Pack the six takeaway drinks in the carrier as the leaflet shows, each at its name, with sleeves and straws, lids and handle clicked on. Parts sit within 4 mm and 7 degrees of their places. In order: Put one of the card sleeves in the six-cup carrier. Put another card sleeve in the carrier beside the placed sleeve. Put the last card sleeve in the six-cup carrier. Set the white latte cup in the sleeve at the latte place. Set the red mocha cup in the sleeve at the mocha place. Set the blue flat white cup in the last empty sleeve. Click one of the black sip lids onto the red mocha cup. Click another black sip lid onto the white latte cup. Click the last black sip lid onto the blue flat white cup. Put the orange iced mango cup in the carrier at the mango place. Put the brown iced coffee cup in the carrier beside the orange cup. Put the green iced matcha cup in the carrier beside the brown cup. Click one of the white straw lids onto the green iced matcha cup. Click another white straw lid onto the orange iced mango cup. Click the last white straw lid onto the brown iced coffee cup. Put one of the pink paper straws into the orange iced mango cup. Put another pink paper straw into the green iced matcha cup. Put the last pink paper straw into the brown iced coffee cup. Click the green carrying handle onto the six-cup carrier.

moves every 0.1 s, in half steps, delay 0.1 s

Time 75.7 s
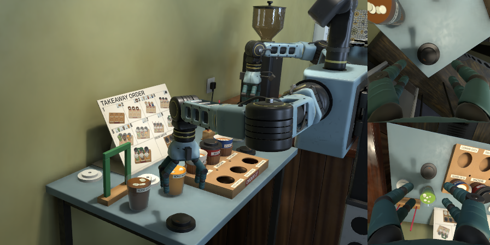C518 R574597638500600500462500408056t518464631i519536631m481536631r481464631e649546655 L505621493500600500595500530085t519551631i519450631m481449631r481550631e546556429

hold
L503522495t500492501i500507500m500506500r500493500
L502546496t500487501i500512500m500511500r500488500
L503582497t500487500m500511500r500488500
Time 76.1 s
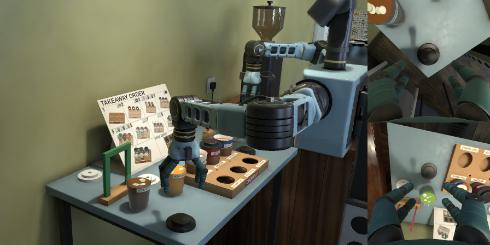C518 R574597638500600500462500408056t518464631i519536631m481536631r481464631e649546655 L505622493500600500595500530083t519549631i519450631m481450631r481550631e546556429

L502604496t500496500i500509500m500510500r500491500
L503610495t500496500m500504500
L505602496t500499500i500501500m500500499r500499500
L503580497t500495499i500505499m500505499r500495499
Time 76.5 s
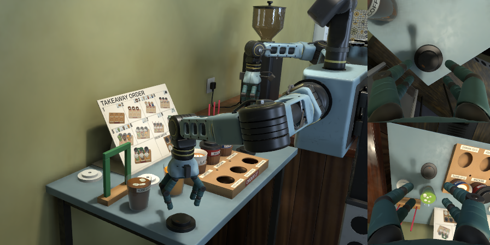C518 R574597638500600500462500408056t518464631i519536631m481536631r481464631e649546655 L505637492501600500595499530060t519538631i519462631m481461631r481538631e544558431

L504556499501502502500t500499500i500501500m500503500r500499500
L503532500t500497500i500506500m500506500r500494500
Lt500501500i500499500m500500501r500501500
Li500499500m500499500r500501500
